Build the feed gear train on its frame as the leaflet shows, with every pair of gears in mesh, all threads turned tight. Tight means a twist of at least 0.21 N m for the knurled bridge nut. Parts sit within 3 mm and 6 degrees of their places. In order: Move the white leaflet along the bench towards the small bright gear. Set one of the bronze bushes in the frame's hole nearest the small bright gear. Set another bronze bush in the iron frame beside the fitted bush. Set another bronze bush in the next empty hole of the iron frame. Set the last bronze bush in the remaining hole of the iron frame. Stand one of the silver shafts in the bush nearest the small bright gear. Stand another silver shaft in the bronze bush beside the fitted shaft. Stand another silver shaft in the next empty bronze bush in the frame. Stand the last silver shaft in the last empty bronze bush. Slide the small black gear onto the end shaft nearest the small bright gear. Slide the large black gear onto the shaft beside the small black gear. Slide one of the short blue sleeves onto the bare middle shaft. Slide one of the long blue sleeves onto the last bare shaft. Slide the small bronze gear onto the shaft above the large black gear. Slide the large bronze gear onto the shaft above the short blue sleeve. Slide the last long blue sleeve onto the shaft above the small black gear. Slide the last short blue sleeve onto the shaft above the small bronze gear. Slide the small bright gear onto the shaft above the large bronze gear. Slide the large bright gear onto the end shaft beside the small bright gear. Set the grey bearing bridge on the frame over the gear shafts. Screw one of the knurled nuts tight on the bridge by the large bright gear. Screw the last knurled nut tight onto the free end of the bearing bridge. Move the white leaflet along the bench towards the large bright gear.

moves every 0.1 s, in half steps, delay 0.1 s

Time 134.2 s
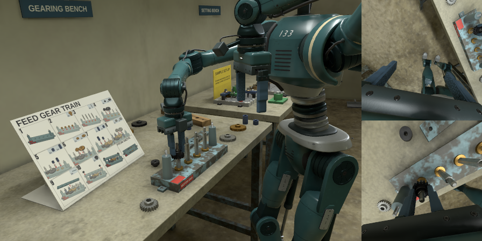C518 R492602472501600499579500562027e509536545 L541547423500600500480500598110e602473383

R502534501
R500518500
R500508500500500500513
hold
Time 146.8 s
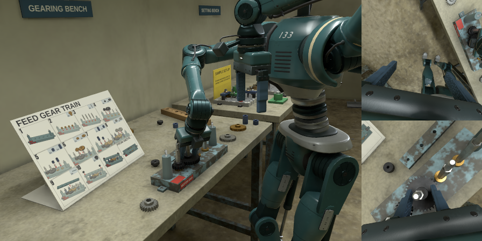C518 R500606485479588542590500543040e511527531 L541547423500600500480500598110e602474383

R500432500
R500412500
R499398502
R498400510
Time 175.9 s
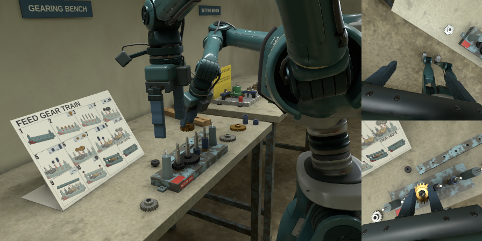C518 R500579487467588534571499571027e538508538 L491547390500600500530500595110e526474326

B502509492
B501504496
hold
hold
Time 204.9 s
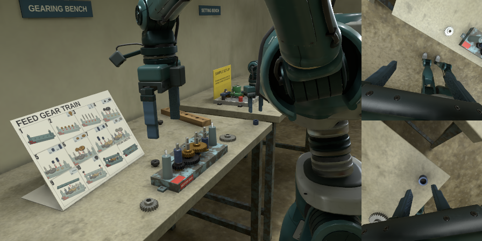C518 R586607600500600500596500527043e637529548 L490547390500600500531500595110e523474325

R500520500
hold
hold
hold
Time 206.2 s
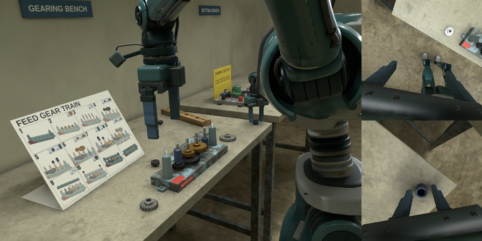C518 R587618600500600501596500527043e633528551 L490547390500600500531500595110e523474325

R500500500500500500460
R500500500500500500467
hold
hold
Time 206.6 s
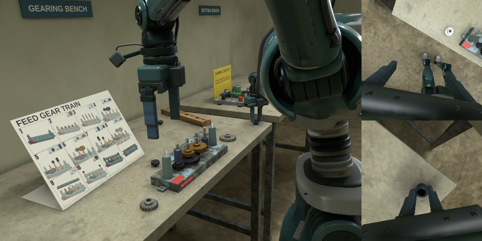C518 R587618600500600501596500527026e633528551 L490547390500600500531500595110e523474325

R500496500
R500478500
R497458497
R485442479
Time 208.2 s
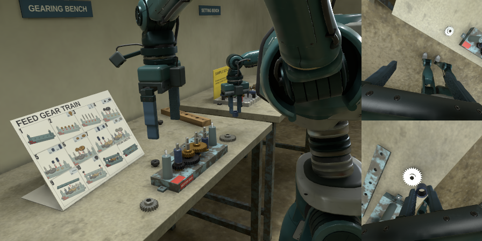C518 R550590551500600501596500527026e625525556 L490547390500600500531500595110e523474325

R436472418
R436472418
R437472416
R435470416
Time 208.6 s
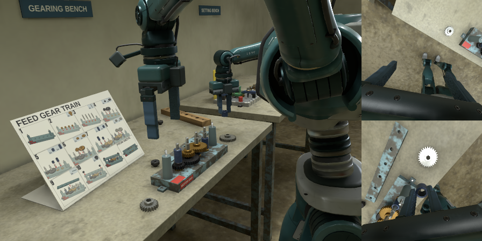C518 R536584533500600500596500527026e606521561 L490547390500600500531500595110e523474325

R437472416
R436472418e391470497
R434472417e389466488
R434470417
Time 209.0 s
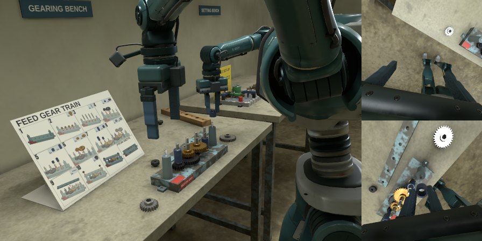C518 R522578514500600500596500527026e582514561 L490547390500600500531500595110e523474325

R434470417
R434470417
R436476418
R438488419e407482447
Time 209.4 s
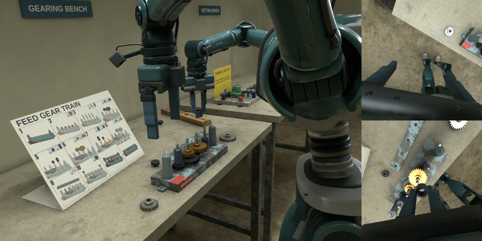C518 R508572496500600500596500527026e559510552 L490547390500600500531500595110e523474325

R442506425e418490447
R463536453
R484562481
R496560499
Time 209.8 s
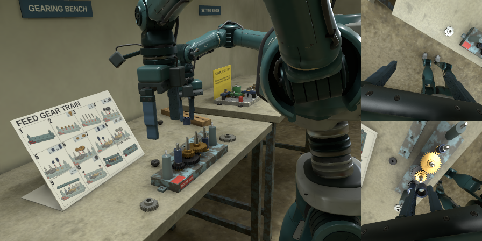C518 R500580485500600500596500527026e546511544 L490547390500600500531500595110e523474325

R500542500
R500520500
hold
hold
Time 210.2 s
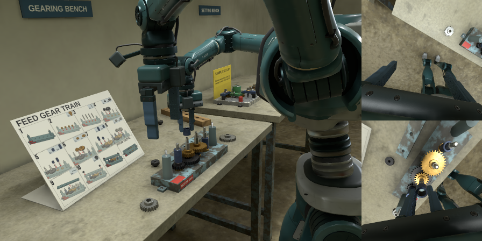C518 R500584485500600499596500527026e545514544 L490547390500600500531500595110e523474325

hold
R500504500
R500512500498500499500
R500524500
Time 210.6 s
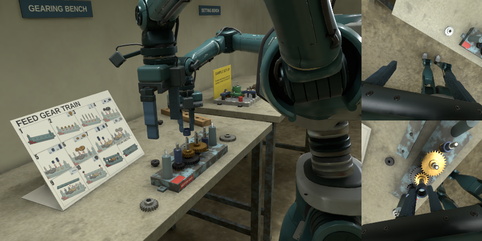C518 R500586485500600499596500527026e545515544 L490547390500600500531500595110e523474325

R499532502
R500528500
R500522500
R500516500
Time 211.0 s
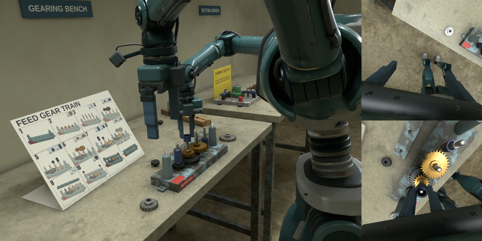C518 R500591485500600499596500527026e545518544 L490547390500600500531500595110e523474325

R500512500
R500506500
hold
hold
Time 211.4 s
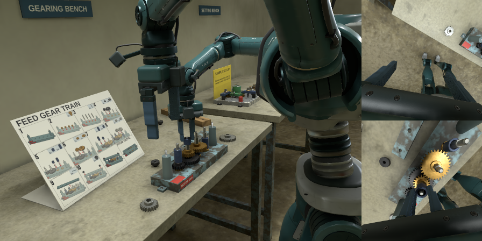C518 R500593485500600499596500527026e545519544 L490547390500600500531500595110e523474325

R502510501 L484504481500496500500
R502520501 L465508458500490500500
R500522500 L446510435500486500500
R500518500 L434512422500482500500
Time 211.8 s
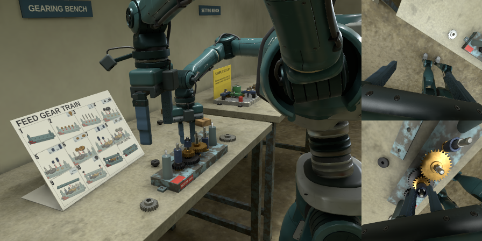C518 R500596485500600498596500527026e544520544 L481549380500600500524500597110e524479320

R500510500 L434514422500482500500
R500504500500500500513 L443512432498484499500
R500502500 L458508449497488501500
R500498500 L472506467
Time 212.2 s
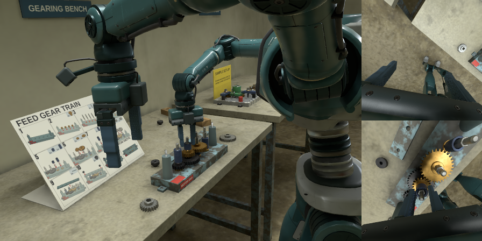C518 R500598485500600498596500527038e544521544 L471551367501600500514500599110e525486316

R500480500 L485502483499496502500
R498458499e505472504
R497434497
R493420486500500500505
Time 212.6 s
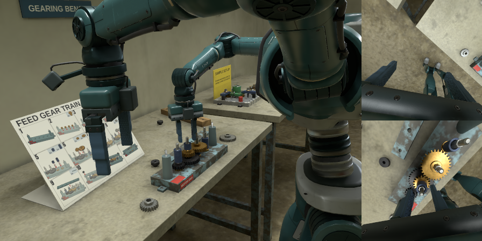C518 R500589485500600498596501527039e545516544 L469551365500600500512500599110e525486315

R477440456500496500500
R456470426500492500500
R449496408501492498500
R447508406502492501500
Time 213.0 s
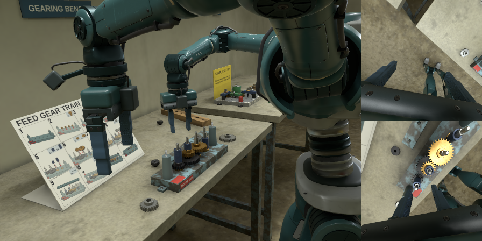C518 R492581471501600499595500531044e535514533 L470552365500600500512500599110e525486315

R447512407501490503500e437508410
R447510407499490502500e445506407
R446512405500492500500
R447512406500492500500
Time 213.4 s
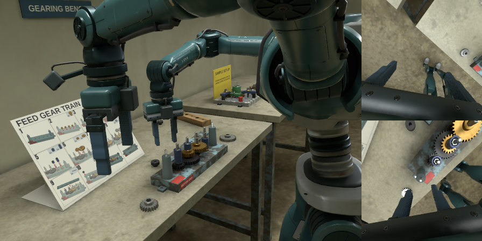C518 R481583451501600499593500537044e522516513 L470552365500600500512500599110e525486315

R449516408499490502500
R450526415499490502500
R463558438
R477584465
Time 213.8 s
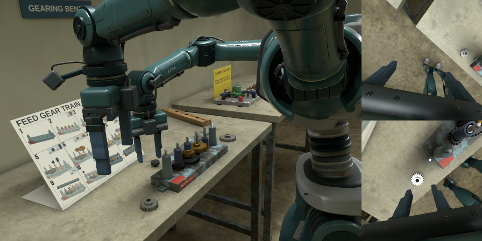C518 R472590433501600499590499543044e517522492 L470551365500600500512500599110e525486315

R490592487
R496582499
R500560500
R500540500
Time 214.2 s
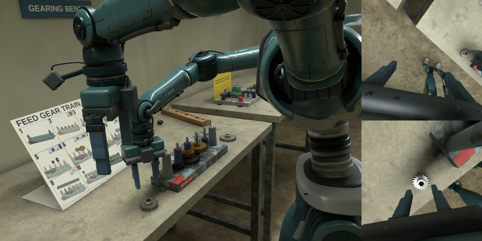C518 R471607431500600499590500543044e517532487 L470552365500600500512500599110e525486315

R500520500
hold
R499500502500498500500
hold
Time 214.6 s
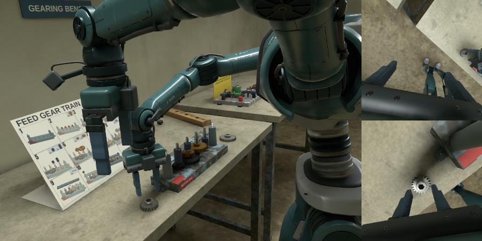C518 R470610431500600499590500543044e518533487 L470552365500600500512500599110e525486315

hold
R501518498
R500536496
R500542496
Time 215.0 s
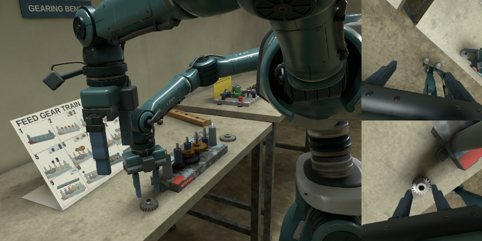C518 R470613431500600499590500544044e518536485 L470552365500600500512500599110e525486315

R501532498
R502520501
hold
hold
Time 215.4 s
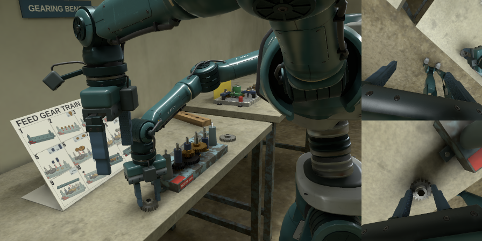C518 R471618431500600499590500543044e518538484 L470552365500600500512500599110e525486315

R498500499500500500460
R498500499500500500460
R501500498500500500460
hold
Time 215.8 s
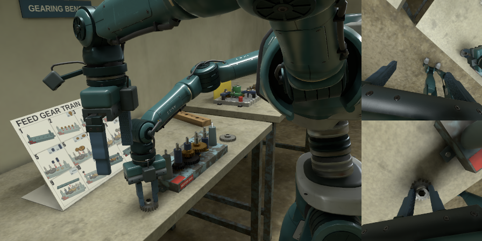C518 R470618430500600499590500543028e518539484 L470552365500600500512500599110e525486315

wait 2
R500496500
R500478500
R499452502
R499424502
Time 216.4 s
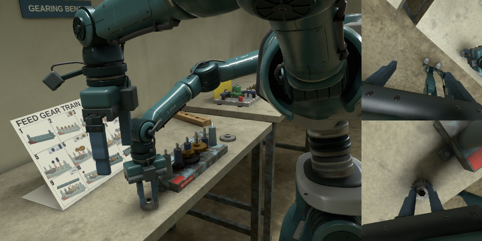C518 R470615430500600499590500544027e518536485 L469552365500600500512500599110e525486315

R500400500
R500388500
R501388503
R511398520500502500500
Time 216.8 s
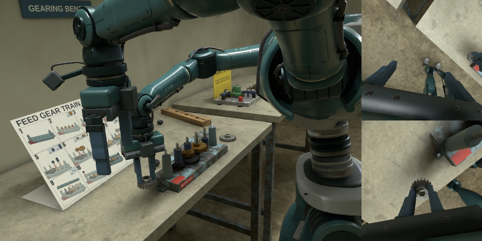C518 R471591431500600499590500544027e517523490 L470552365500600500512500599110e525486315

R525414540
R540450568
R551482587
R556498598
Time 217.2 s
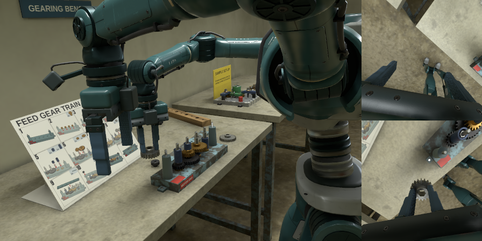C518 R478579444499600499590501543027e520515507 L470552365500600500512500599110e525486315

R557502599e543486601
R557504599501502498500
R558504597
R558504597
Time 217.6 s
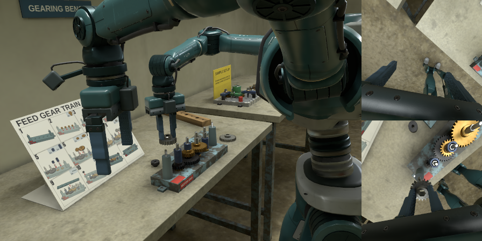C518 R488579462499600499591501542027e531513528 L470552365500600500512500599110e525486315

R557502599
R557502599
R554502595500502500500
R550506585e578500557
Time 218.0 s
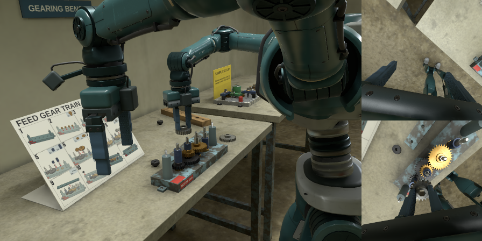C518 R500580483499600499591501542027e548513546 L470552365500600500512500599110e525486315

R543510571e570500545
R528516548
R516520526
R506514511
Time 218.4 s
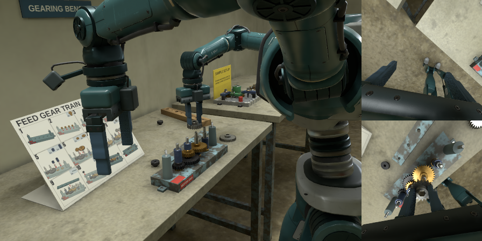C518 R508582497499600499591501541027e559514553 L470551365500600500512500599110e525486315

R501504503
hold
hold
R499506502
R497514501
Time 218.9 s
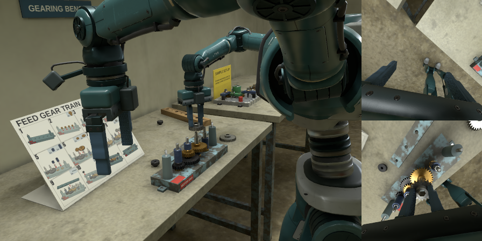C518 R508584497499600499591501541027e559515553 L470552365500600500512500599110e525486315

R497524501498500499500
R500530500
R502528501
R500522500
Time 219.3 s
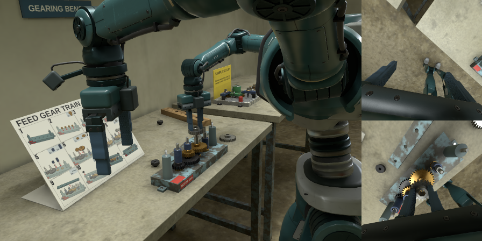C518 R508590498500600499591501541027e558518553 L470552365500600500512500599110e525486315

R501516498
R501512498
hold
R500500500
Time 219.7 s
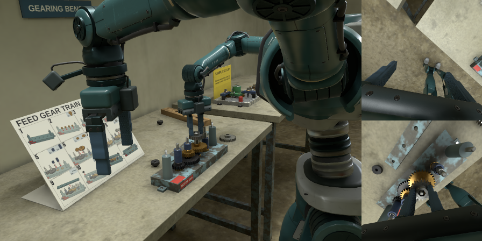C518 R508593498500600499591501541027e558519553 L470552365500600500512500599110e525486315

hold
hold
R500510500
R500520500
R500522500
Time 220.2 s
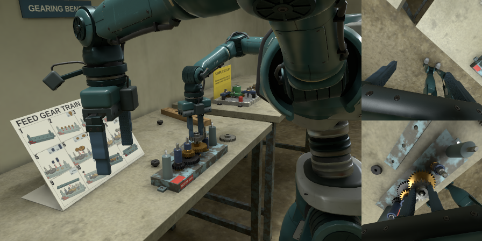C518 R508595498500600499591501541027e557520553 L470552365500600500512500599110e525486315

R500516500
R500508500
R500504500500500500513
hold
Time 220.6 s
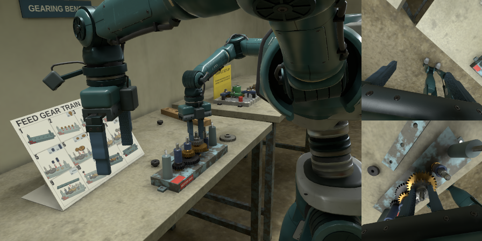C518 R508598498500600499591501541035e557521552 L470552365500600500512500599110e525486315

hold
hold
R500498500
R500480500
R501456503
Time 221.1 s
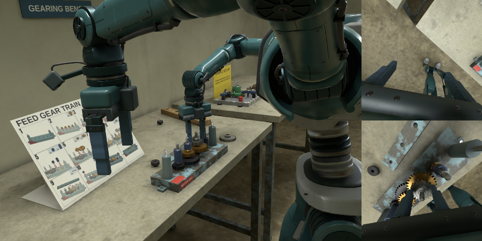C518 R508597498500600499591501541040e557521552 L470552365500600500512500599110e525486315

R506430507e517462507
R512416518500498500504
R533440548
R553476577501500498500
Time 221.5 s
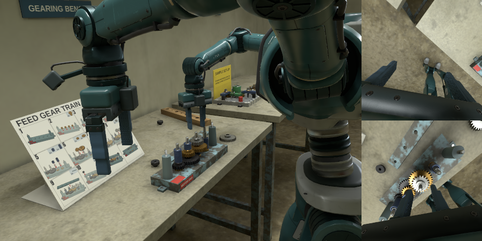C518 R510582501499600499591501542044e565514556 L470552365500600500512500599110e525486315

R562500592501500498500
R563508594
R561510594
R561512594
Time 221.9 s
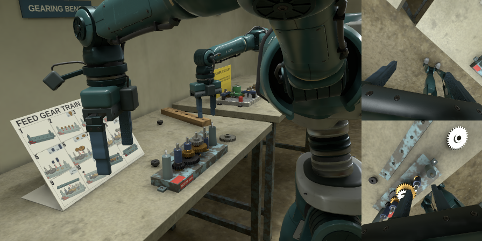C518 R523582521500600499591501542044e589518562 L470552365500600500512500599110e525486315

R563512594503498499500
R563512594
R561514594
R559520590
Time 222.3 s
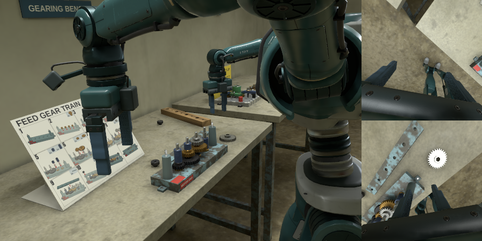C518 R536584541500600500590500543044e611522560 L470551365500600500512500599110e525486315

R547548571
R530578544
R514592523
R503586508
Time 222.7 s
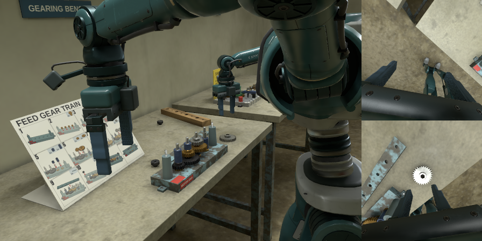C518 R545599555500600500590500543044e617523558 L470552365500600500512500599110e525486315

R500566500
R501542498
R500520500
hold
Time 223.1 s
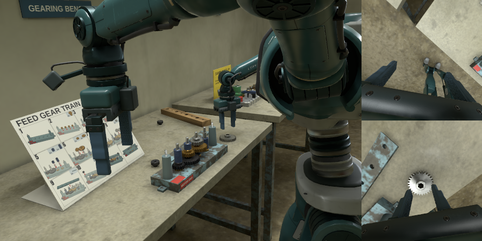C518 R545610555500600500590500543044e614524559 L470552365500600500512500599110e525486315

hold
hold
hold
R499518497
R498536495499498502500
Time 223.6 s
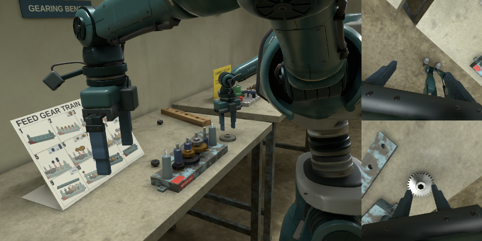C518 R545611555500600500590500543044e613524560 L470551365500600500512500599110e525486315

R498542495
R498534499500500500500
R500518500
R500506500
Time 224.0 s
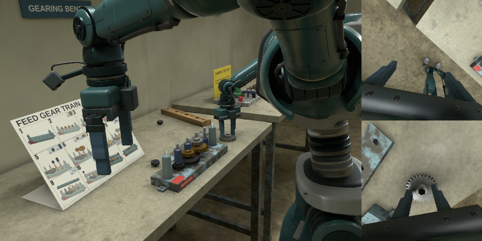C518 R545618554500600500590500543044e610525560 L470552365500600500512500599110e525486315

hold
R500500500500500500460
R500500500500500500460
R500500500500500500461
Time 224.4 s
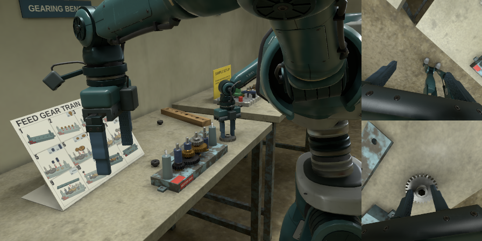C518 R545618554500600500590500543028e610525560 L470552365500600500512500599110e525486315

hold
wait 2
R500496500
R500478500
R500454500
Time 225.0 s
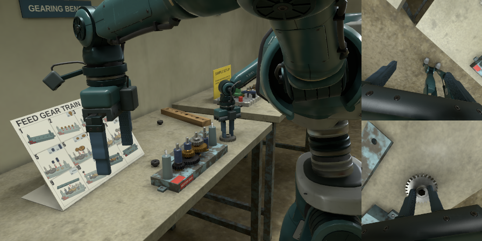C518 R545618554500600500590500543027e611525560 L470552365500600500512500599110e525486315

R500426500
R500404500
R498392499
R497392497
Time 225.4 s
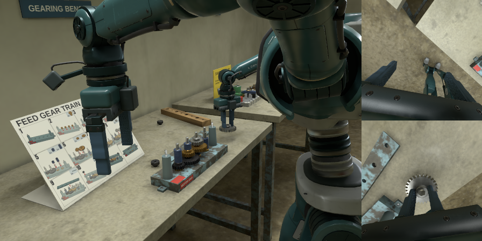C518 R545598554500600500590500543027e618523558 L470551365500600500512500599110e525486315

R492398488500496500500
R484412476500490500500
R469444453500480500500
R455474435500470500500
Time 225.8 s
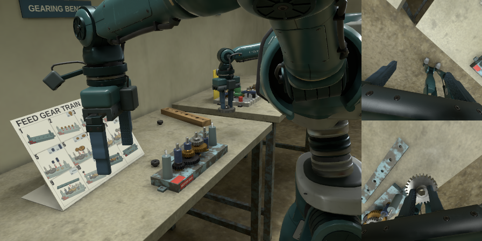C518 R542581551500600500588500548027e616522559 L470551365500600500512500599110e525486315

R447494423500464500500
R449500419500462500500e420490515 Le500500500
R447500418500462500500e414486511
R447498418499462502500
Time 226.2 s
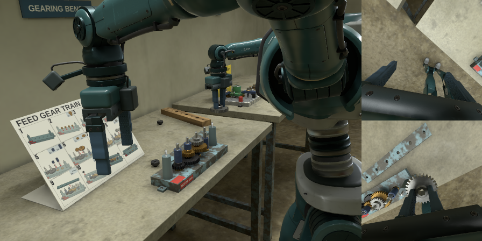C518 R530580531500600500569500572027e599520562 L470552365500600500512500599110e525486315

R447500418499464502500
R450500422500464500500
R457502435500468500500
R468508451500474500500
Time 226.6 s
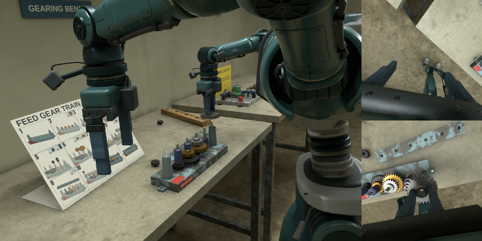C518 R521580516500600500550500586027e580519561 L469551365500600500512500599110e525486315

R480516468499484502500
R488518482
R494512493
hold
